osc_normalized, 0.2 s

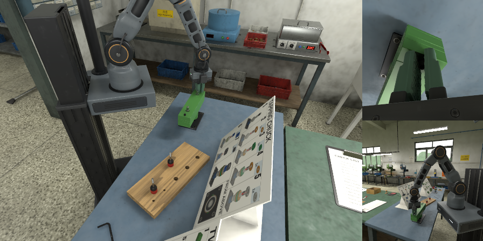R 409 -48 119, 0 0 -100, 100 0 0, 9. Base. Camera 80 -898 645, 21 75 -63, 97 -26 1

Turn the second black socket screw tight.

[0.004, -0.002, 0.000, 0.000, 0.001, -0.177, 0.99, 0.000, 0.000, 0.000]
